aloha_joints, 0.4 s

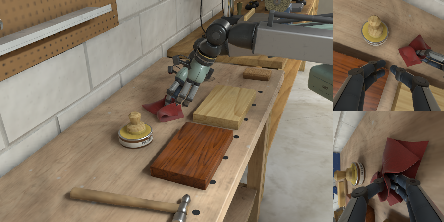R joints 43 80 114 43 -62 86, 600 -480 29, 67 20 -71, -54 -52 -66, 0, tips 0 -8 146, 12 3 147, -12 4 147. L joints -40 95 208 1 -68 104, 610 -311 130, 34 -31 -89, -47 -87 13, 10, tips 0 13 146, 12 -15 147, -12 -15 147. Torso joints 664. Camera 969 612 615, -28 -84 -47, -94 34 -5
[-0.703, 1.656, 0.208, 0.020, -1.178, 1.810, 0.08, 0.000, 0.013, 0.146, 0.012, -0.015, 0.147, -0.012, -0.015, 0.147, 0.748, 1.402, 0.114, 0.754, -1.082, 1.496, 0.00, 0.000, -0.008, 0.146, 0.012, 0.003, 0.147, -0.012, 0.004, 0.147, 0.664]

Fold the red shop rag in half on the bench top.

[-0.714, 1.606, 0.212, 0.119, -0.986, 1.481, 0.00, 0.000, 0.005, 0.146, 0.012, -0.007, 0.147, -0.012, -0.007, 0.147, 0.748, 1.402, 0.114, 0.754, -1.082, 1.496, 0.00, 0.000, 0.005, 0.140, 0.012, -0.008, 0.142, -0.012, -0.005, 0.143, 0.664]
